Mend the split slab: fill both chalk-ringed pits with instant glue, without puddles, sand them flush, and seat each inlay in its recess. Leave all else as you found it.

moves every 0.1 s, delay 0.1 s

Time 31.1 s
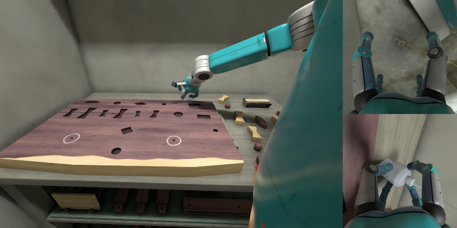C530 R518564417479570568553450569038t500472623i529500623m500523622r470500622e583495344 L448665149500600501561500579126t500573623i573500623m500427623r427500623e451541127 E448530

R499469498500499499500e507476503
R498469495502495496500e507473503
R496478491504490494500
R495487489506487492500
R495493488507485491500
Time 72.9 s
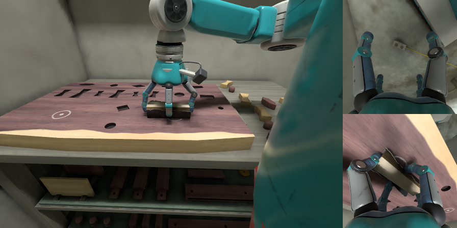C530 R500542332499600502400499503106t500444622i522500622m500563623r477500623e571495348 L449665149500600501561500579126t500573623i573500623m500427623r427500623e456542126 E448530

R511506499
R481506500
R464506501
R464506501
R492506500501500500500
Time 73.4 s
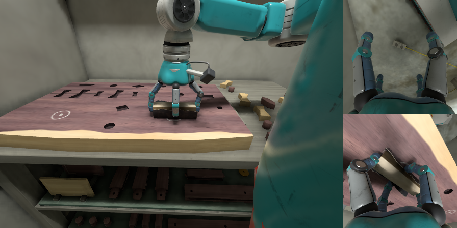C530 R500543332499600502400499503106t500443622i522500622m500563623r477500623e570495349 L448665149500600501561500579126t500573623i573500623m500427623r427500623e455542126 E448530

R522506499502500500500
R540506498502500498500
R538506498
R510506499
R481506500
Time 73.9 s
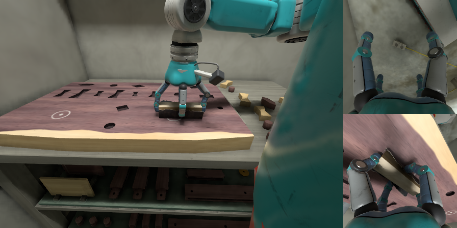C530 R507543332499600505400499503106t500444622i522500622m500563623r477500623e578490347 L448665149500600501561500579126t500573623i573500623m500427623r427500623e455542126 E448530

R464506501
R465506501
R492506501499500500500
R522506500497500500500
R540506499
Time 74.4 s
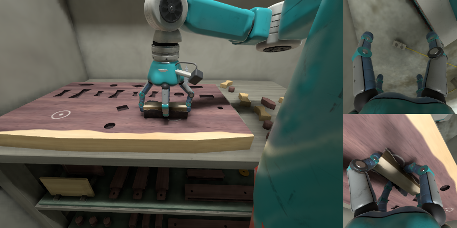C530 R497542332498600504400498503106t500444622i522500622m500563623r477500623e568496349 L449665149500600501561500579126t500573623i573500623m500427623r427500623e456542126 E448530

R539506499
R510506499
R480506500
R463506501
R464506501500500499500
